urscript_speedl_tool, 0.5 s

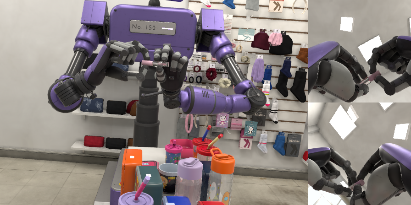R -16 82 1176, 99 1 -17, 4 -98 21, 3, tips 30 59 195, 31 98 198, 11 79 110, -18 75 98, -39 74 89. L 30 85 1184, -17 -11 -98, -2 99 -11, 14, tips 27 -61 218, 41 -101 219, 11 -101 219, -18 -75 98, -39 -73 89. Camera 455, 1 20 98, 100 -7 0

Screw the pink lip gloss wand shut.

speedl(in_tool([-0.003, -0.005, 0.000, 0.01, 0.00, 1.55]), a=5) # right
rq_move(255) # right
set_thumb([0.000, 0.000, 0.000]) # right
set_index([0.000, 0.000, 0.000]) # right
set_middle([0.000, 0.000, 0.000]) # right
set_ring([0.000, 0.000, 0.000]) # right
set_little([0.000, 0.000, 0.000]) # right
speedl(in_tool([0.000, 0.000, 0.001, 0.00, 0.00, 0.00]), a=5) # left
rq_move(255) # left
set_thumb([0.000, 0.000, 0.000]) # left
set_index([0.000, 0.000, 0.000]) # left
set_middle([0.000, 0.000, 0.000]) # left
set_ring([0.000, 0.000, 0.000]) # left
set_little([0.000, 0.000, 0.000]) # left
